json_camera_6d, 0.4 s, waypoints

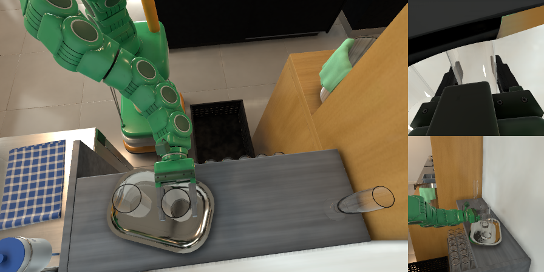R -59 178 548, 12 91 -41, 99 -11 4, 63. Camera 670, -1 -41 -91
{"arm": {"position": [-0.059, 0.178, 0.548], "rotation": [0.009, 0.407, 0.913, 0.993, -0.112, 0.040], "gripper": 0.063}}

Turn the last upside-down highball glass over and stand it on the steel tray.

{"arm": {"position": [-0.059, 0.180, 0.553], "rotation": [0.008, 0.402, 0.916, 0.993, -0.112, 0.041], "gripper": 0.055}}
